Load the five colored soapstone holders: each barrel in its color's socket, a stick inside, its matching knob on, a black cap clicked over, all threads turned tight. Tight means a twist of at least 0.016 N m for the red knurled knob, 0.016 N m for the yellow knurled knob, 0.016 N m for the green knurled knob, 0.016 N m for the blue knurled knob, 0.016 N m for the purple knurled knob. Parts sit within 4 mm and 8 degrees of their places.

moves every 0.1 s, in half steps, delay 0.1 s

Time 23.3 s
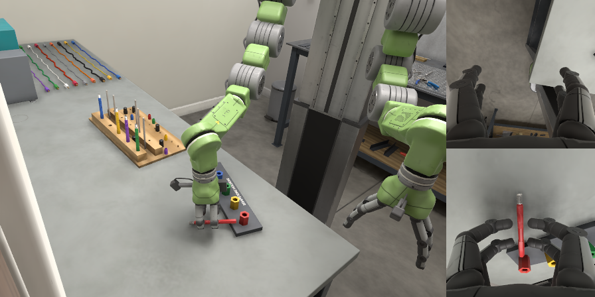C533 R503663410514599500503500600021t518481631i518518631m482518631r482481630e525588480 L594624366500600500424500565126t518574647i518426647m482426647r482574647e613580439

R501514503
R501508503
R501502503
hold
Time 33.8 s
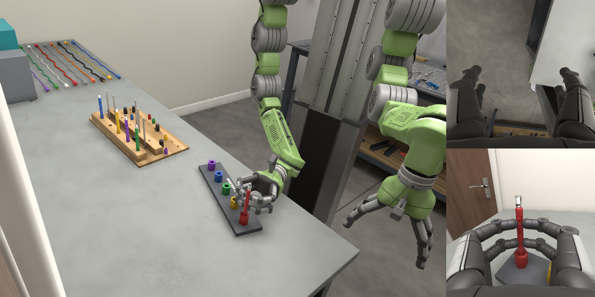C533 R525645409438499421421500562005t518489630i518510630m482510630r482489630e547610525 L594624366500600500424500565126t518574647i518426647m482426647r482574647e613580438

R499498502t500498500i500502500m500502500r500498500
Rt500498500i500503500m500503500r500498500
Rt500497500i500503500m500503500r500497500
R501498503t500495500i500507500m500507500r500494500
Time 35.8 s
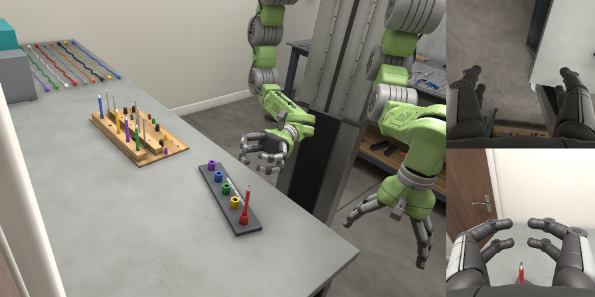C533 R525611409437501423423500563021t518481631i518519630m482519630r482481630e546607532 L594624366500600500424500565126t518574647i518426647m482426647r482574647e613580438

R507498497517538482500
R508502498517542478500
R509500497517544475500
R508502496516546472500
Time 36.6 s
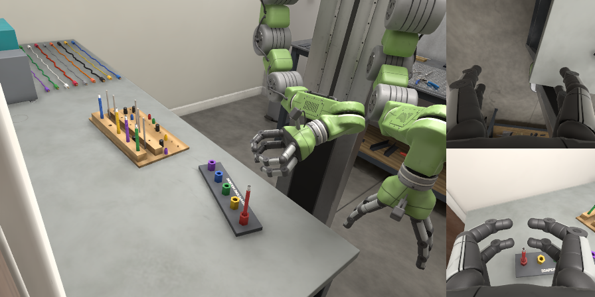C533 R527611409412540475473501596021t518481631i518519630m482519630r482481630e558596497 L594624366500600500424500565126t518574647i518426647m482426647r482574647e613580438

R503500495503546468500
R502500494500546468500
R500500493497544469500
R499500494494544469500
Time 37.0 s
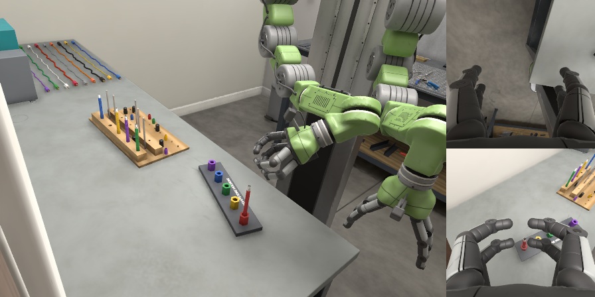C533 R528612408420560506508500600021t518481631i518519630m482519630r482481630e559583478 L594624366500600500424500565126t518574647i518426647m482426647r482574647e613580438

R496498495490546469500
R495498497489544470500
R495498497486544471500
R495500497483546471500
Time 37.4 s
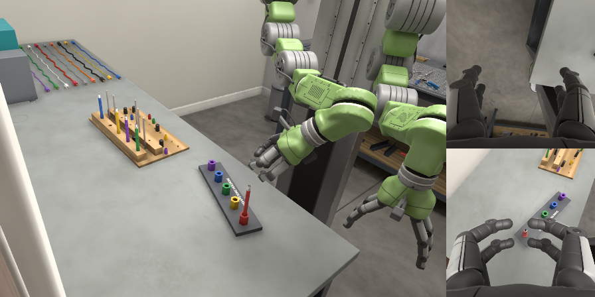C533 R528612406441577526541501591021t518481631i518519630m482519630r482481630e555570467 L594624366500600500424500565126t518574647i518426647m482426647r482574647e613580439

R492500497482546473500
R492498497480544476500
R491498499479544478500
R492500502478544480500
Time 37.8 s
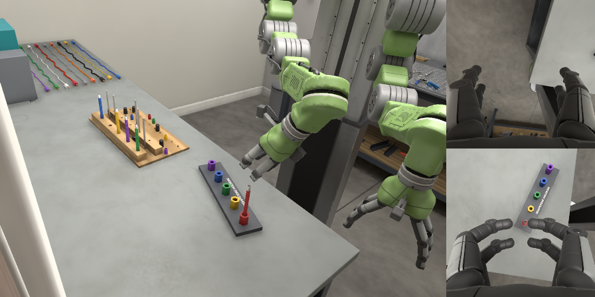C533 R528613405468590530570501572021t518481631i518519630m482519630r482481630e547562463 L594624366500600500424500565126t518574647i518426647m482426647r482574647e613580439

R492500502476542481500
R493500503477534487500
R495500504482528490500e484518516
R497500505489520495500
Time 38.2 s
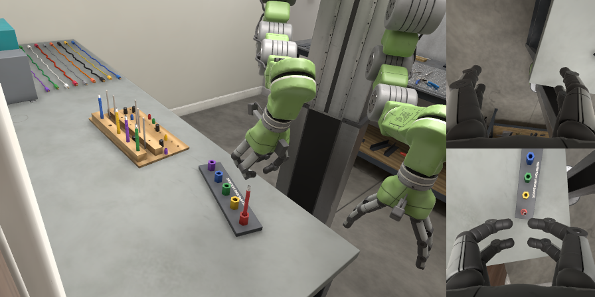C533 R527613404488597521588501547021t518481631i518519630m482519630r482481630e541566467 L594624366500600500424500565126t518574647i518426647m482426647r482574647e613580439

R498498503492512497500
R498500503
hold
R499498502500500500500
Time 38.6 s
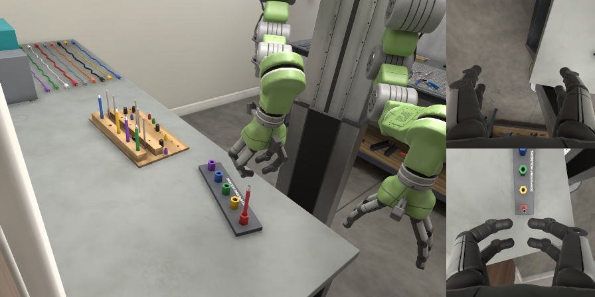C533 R526614404493598516593500537021t518481631i518519630m482519630r482481630e539568469 L594624366500600500424500565126t518574647i518426647m482426647r482574647e613580439

hold
R499498504
hold
Rt500494506i500507506m500507506r500493506
Rt500479514i500523515m500523515r500477515
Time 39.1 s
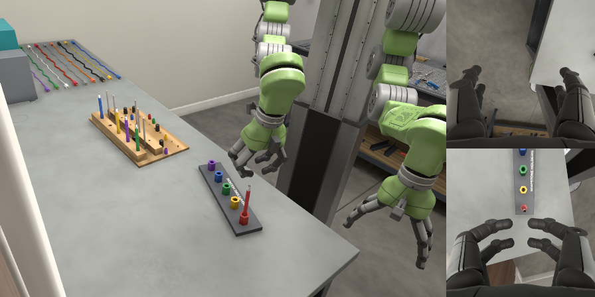C533 R526614404493598516593500537021t518481631i518519630m482519630r482481630e539568469 L594624366500600500424500565126t518574647i518426647m482426647r482574647e613580439

Rt500459517i500543517m500543517r500457517
Rt500454510i500547510m500547510r500453510
Rt500467502
Rt500483498i500517498m500517498r500483498
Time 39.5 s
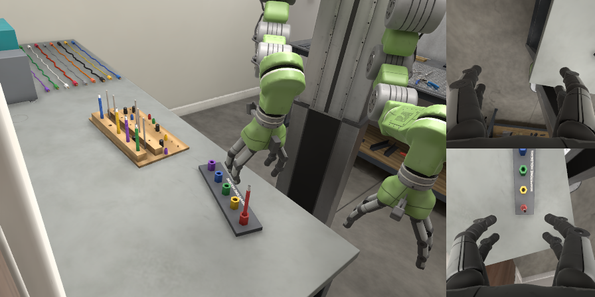C533 R526614404493598516593500537098t518443649i518557649m482557649r482443649e539568469 L594624366500600500424500565126t518574647i518426647m482426647r482574647e613580439

hold
hold
R491500513498504499500t500505500i500498500m500498500r500502500
R476500525497510498500t500511500i500492500m500492500r500508500
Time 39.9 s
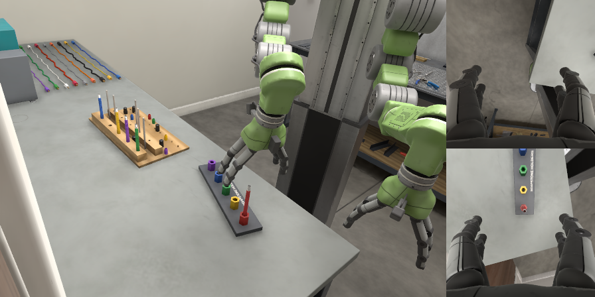C533 R526614404493598516593500537126t518427647i518573647m482574647r482426647e539568469 L594624366500600500424500565126t518574647i518426647m482426647r482574647e613580439

R455500542494518498500t500512500i500489500m500489500r500511500
R436502558489524498500t500509499i500489499m500490499r500511499
R423504571488528497500t500506499i500490499m500490499r500510499
R416504576489532498500t500505500i500489500m500489500r500511500
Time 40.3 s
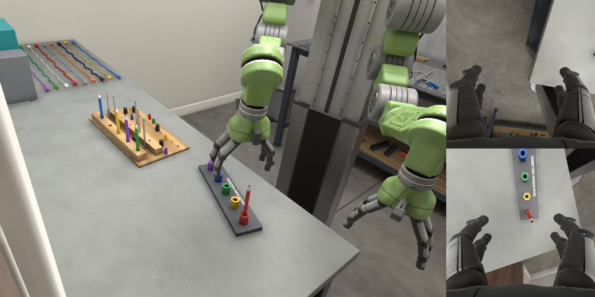C533 R517614412496599512597501525107t518439647i518562647m482563647r482437647e535572478 L594624366500600500424500565126t518574647i518426647m482426647r482574647e613580439

R415504578488534499500t500505500i500488500m500488500r500512500
R416504576488534499500t500505500i500488500m500488500r500512500
R416504576488532499500t500507500i500488500m500489500r500512500
R418504577490532500500t500507500i500488500m500488500r500512500
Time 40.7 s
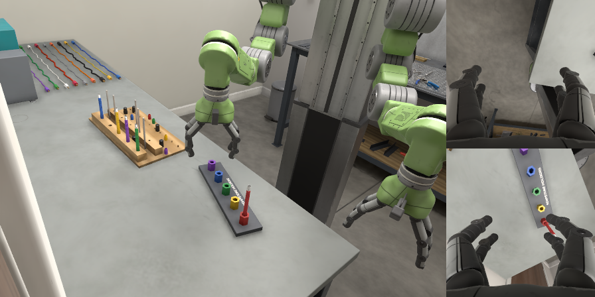C533 R499615428500600502600500500087t518446647i518549647m482550647r482451647e529579492 L594624366500600500424500565126t518574647i518426647m482426647r482574647e613580438

R417504579489534502500t500508500i500488500m500488500r500512500
R417506579488534504500t500508500i500488500m500488500r500512500
R417506579489532505500t500509500i500488500m500488500r500512500
R417504579489532505500t500509500i500488500m500488500r500512500
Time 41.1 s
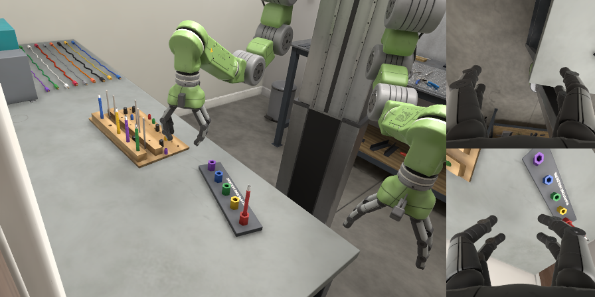C533 R480616444498600492597500475064t518455647i518535647m482536647r482465647e525586504 L594624366500600500424500565126t518574647i518426647m482426647r482574647e613580438

R417504579489534505500t500512500i500488500m500488500r500512500
R420506578491534506500t500512500i500495500m500493500r500505500
R421504577490532508500t500512500i500495500m500495500r500505500
R420504578490532508500t500512500i500496500m500496500r500504500
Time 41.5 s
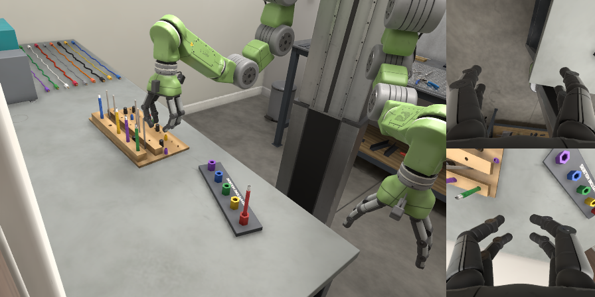C533 R464617459493599486589499455041t518466647i518523647m482524647r482476647e521592511 L594624366500600500424500565126t518574647i518426647m482426647r482574647e613580438

R421504579492534509500t500502499i500495499m500495499r500505499
R421504579492534509500t500505498i500489497m500489497r500511497
R422504578490532510500t500504500i500499500m500499500r500501500
R422504578492532512500t500505499i500497499m500497499r500503499
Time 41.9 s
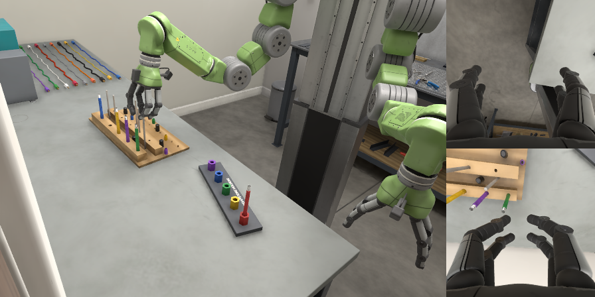C533 R444619478483597481573499431025t518476646i518517646m482517646r482483646e516596517 L594624366500600500424500565126t518574647i518426647m482426647r482574647e613580438

R425506577493532510500t500499501i500505501m500505501r500496501
R428506574495532511500t500499500i500502500m500501500r500499500
R431508569495530511500t500501501i500503501m500503501r500497501
R437508564495528511500i500502501
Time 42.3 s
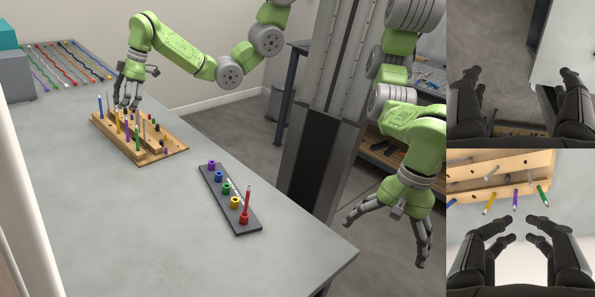C533 R426620495471594481554499416022t518479646i518517646m482517646r482483646e511598522 L594624366500600500424500565126t518574647i518426647m482426647r482574647e613580438

R448512554496524509500r500498501
R462516542497518508500
R479516524498510506500
R492514509501504503500
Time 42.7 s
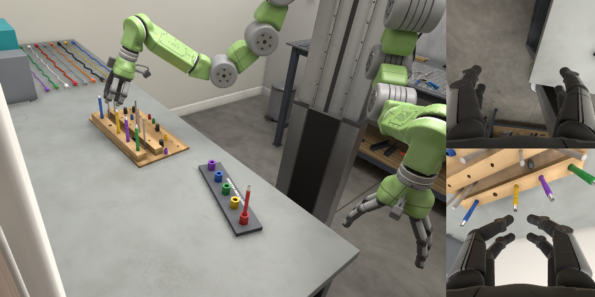C533 R415623506463591483540499408021t518481647i518519646m482518646r482482646e507598526 L594624366500600500424500565126t518574647i518426647m482426647r482574647e613580438

R501508503502502501500
hold
Re514476500
Re513476499
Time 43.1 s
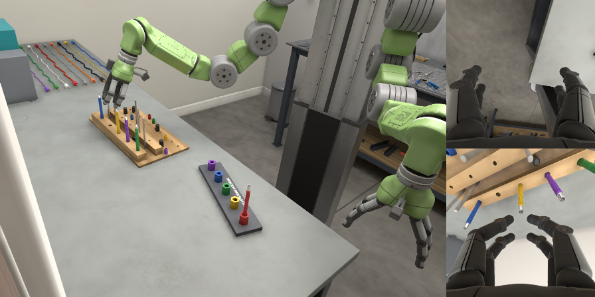C533 R412625508461591484536499407021t518481647i518519647m482518646r482481647e508598526 L594624366500600500424500565126t518574647i518426647m482426647r482574647e613580438

hold
R502500501
hold
hold
hold
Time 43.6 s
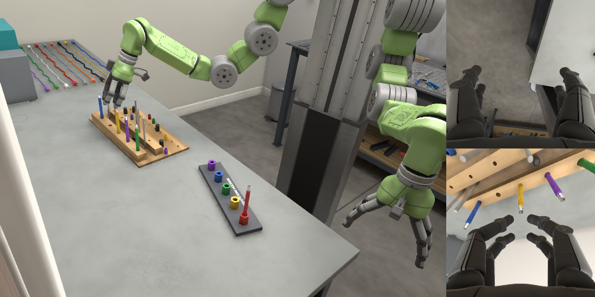C533 R412625508461591484536500407021t518481647i518519647m482518646r482481647e508598526 L594624366500600500424500565126t518574647i518426647m482426647r482574647e613580438

hold
hold
R503498499
Re513476499
Re513476499
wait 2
R504510501
R504522501
R502530501
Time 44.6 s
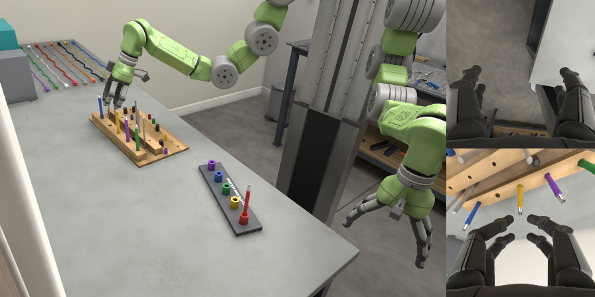C533 R413626508461591484536500407021t518481647i518519647m482518646r482481647e508599526 L594624366500600500424500565126t518574647i518426647m482426647r482574647e613580438

R502534501t500503500i500497500m500498500r500503500
R502530501t500505500i500495500m500495500r500505500
R502522501t500505500r500505500
R502510501t500505500i500495500m500495500r500505500
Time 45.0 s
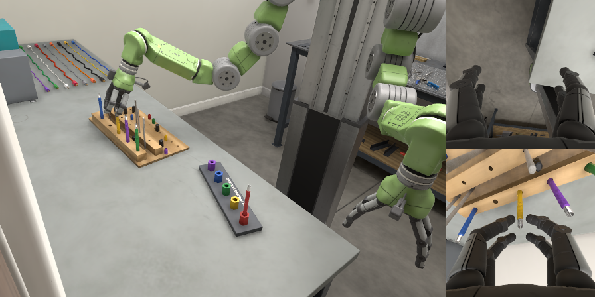C533 R413634508461591484536500407015t518485647i518516647m482516646r482484647e510600526 L594624366500600500424500565126t518574647i518426647m482426647r482574647e613580438

Rt500505500i500495500m500495500r500505500
Rt500505500i500495500m500495500r500505500
Rt500500499i500499500m500495500r500505500
Rt500499499i500500499m500495500r500505500
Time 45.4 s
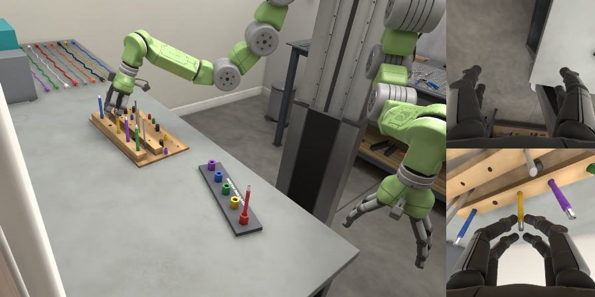C533 R413635508461591484536500407008t518489647i518513647m482510647r482490647e511601526 L594624366500600500424500565126t518574647i518426647m482426647r482574647e613580438

Rm500495500r500505500
Rt500502500i500496499m500499499r500502499
Rt500506498i500491497m500495497r500506497
R502496501t500509497i500486495m500490495r500511494
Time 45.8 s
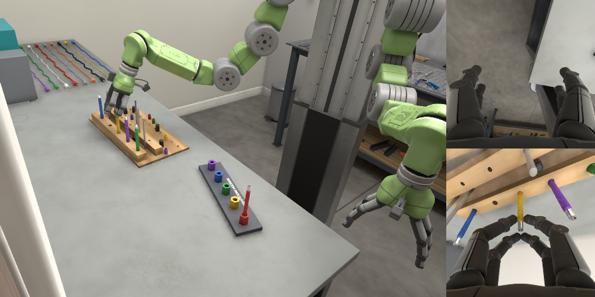C533 R413635508461591484536500407008t518488647i518512647m482507647r482493647e511601526 L594624366500600500424500565126t518574647i518426647m482426647r482574647e613580438

R502484501m500490495
R502468501
R503442502t500508497
R503422502
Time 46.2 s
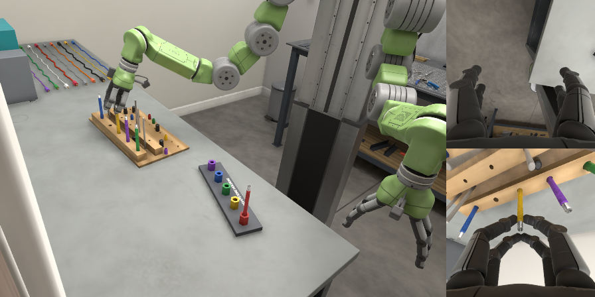C533 R413630508461591484536500407006t518489646i518511646m482506645r482495646e510600526 L594624366500600500424500565126t518574647i518426647m482426647r482574647e613580438

R502410501
R503406499
R513408492
R524414483
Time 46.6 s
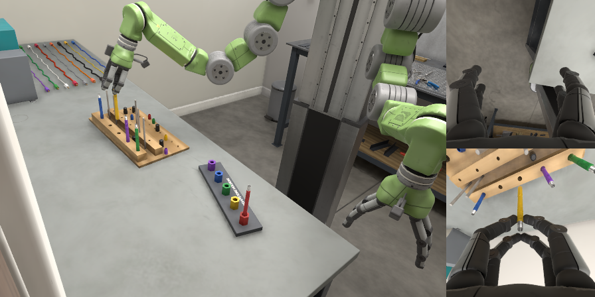C533 R413613508460590484536500407006t518489647i518511646m482506645r482495646e504595526 L594624366500600500424500565126t518574647i518426647m482426647r482574647e613580438

R544432467
R563454451
R577476441
R586494435
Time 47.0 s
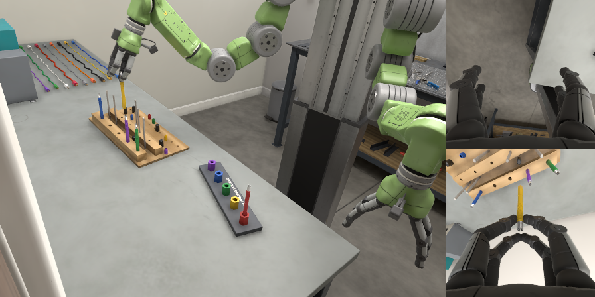C533 R421599501460590484536500407006t518489647i518511646m482506645r482495646e505591522 L594624366500600500424500565126t518574647i518426647m482426647r482574647e613580438

R587506433
R588514432
R588518432
R587520433
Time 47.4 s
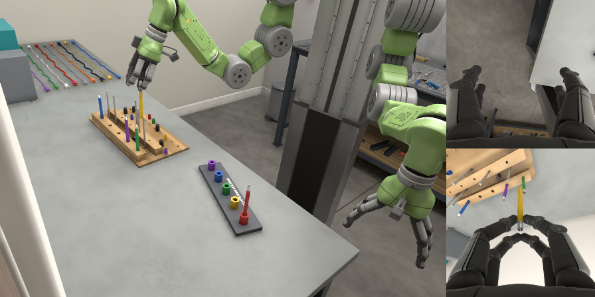C533 R442599484460590485536500407006t518489647i518511646m482506645r482495646e517595518 L594624366500600500424500565126t518574647i518426647m482426647r482574647e613580438

R587518433e552512495
R587516433e547508496
R584516434e539508496
R584518434e533508494
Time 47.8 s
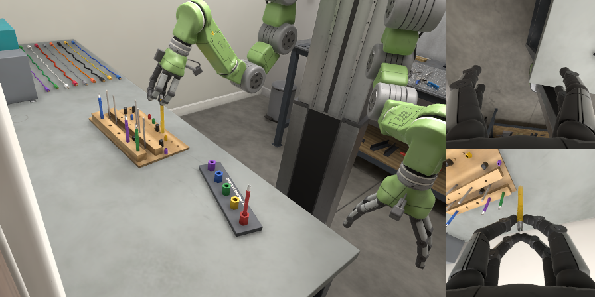C533 R458603471460590485536500407006t518489647i518511646m482506645r482495646e529597516 L594624366500600500424500565126t518574647i518426647m482426647r482574647e613580438

R584516434e529508493
R586516435e526506491
R586516435e522504486
R586516435e520502482
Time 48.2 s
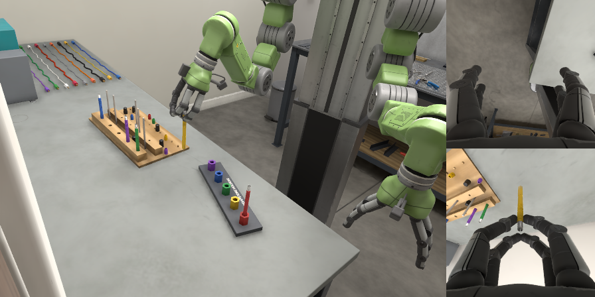C533 R479607454460590485536500407006t518489647i518511646m482506645r482495646e536599515 L594624366500600500424500565126t518574647i518426647m482426647r482574647e613580438

R584516434e517500478
R583516436
R582516437
R578518439
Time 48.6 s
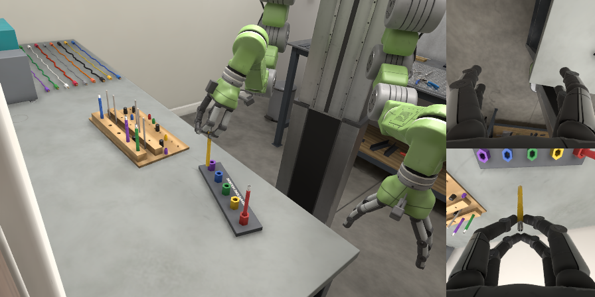C533 R498611440460590485536500407006t518489647i518511646m482506645r482495646e540599510 L594624366500600500424500565126t518574647i518426647m482426647r482574647e613580438

R574524444
R567528449
R554534460
R538536473
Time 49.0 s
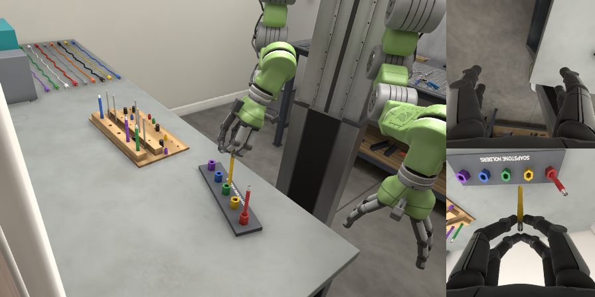C533 R513617427460591485536501407006t518489647i518511646m482506645r482495646e543599503 L594624366500600500424500565126t518574647i518426647m482426647r482574647e613580438

R521532487
R507524497
R501512503
hold
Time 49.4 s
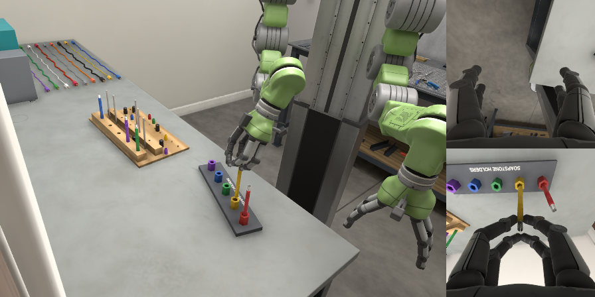C533 R517624424461591485536500407006t518489647i518511646m482506645r482495646e545602502 L594624366500600500424500565126t518574647i518426647m482426647r482574647e613580438

hold
hold
hold
hold
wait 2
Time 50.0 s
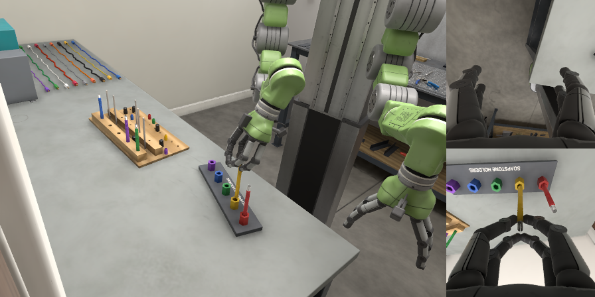C533 R517624424461591485536500407006t518489647i518511646m482506645r482495646e545602502 L594624366500600500424500565126t518574647i518426647m482426647r482574647e613580438

hold
R497500505
hold
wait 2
Rt500509496i500489496
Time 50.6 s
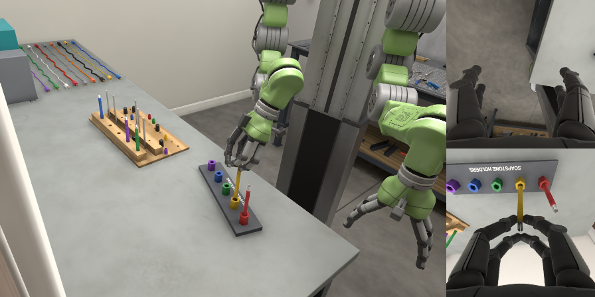C533 R517624424461591485536500407006t518489647i518511646m482506645r482495646e545602503 L594624366500600500424500565126t518574647i518426647m482426647r482574647e613580438

R499500504499502502500
R499502504
R499504504500504500500
R499506504
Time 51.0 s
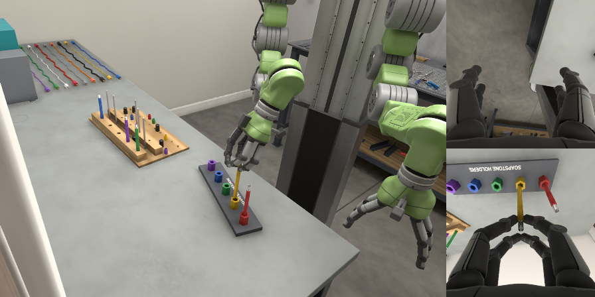C533 R517624424460590485536500407006t518489646i518511647m482506645r482495646e545602503 L594624366500600500424500565126t518574647i518426647m482426647r482574647e613580438

R498506503500502500500
R498506503500502500500
R501508503
R501510503
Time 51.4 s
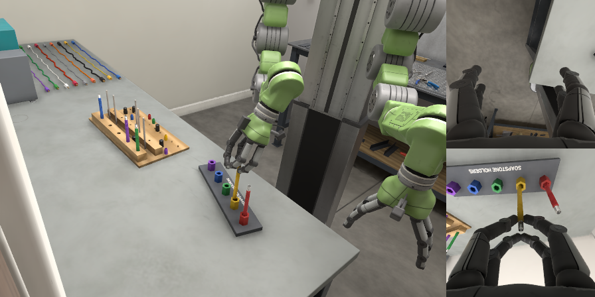C533 R517626424460590486534500406006t518489646i518511647m482506645r482495646e545602503 L594624366500600500424500565126t518574647i518426647m482426647r482574647e613580438

R501510503
R501498503
hold
hold
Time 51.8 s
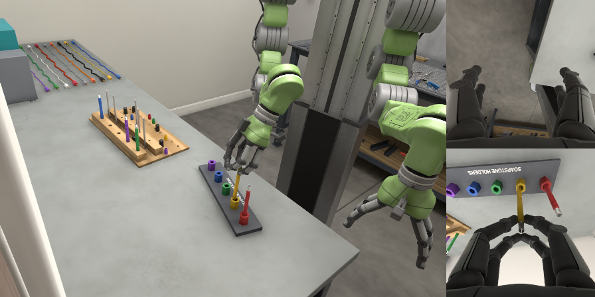C533 R517627424460591486533500406005t518490646i518511647m482506645r482495646e545603503 L594624366500600500424500565126t518574647i518426647m482426647r482574647e613580438

hold
hold
hold
R499492504
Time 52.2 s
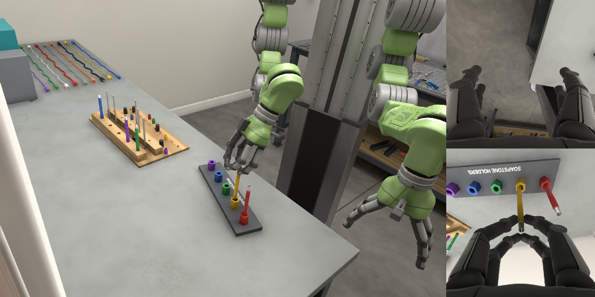C533 R517627424460591486533500406005t518490646i518511647m482506645r482495646e545603503 L594624366500600500424500565126t518574647i518426647m482426647r482574647e613580438

R499488504
R499488504t500507498i500487495
R499490504
hold
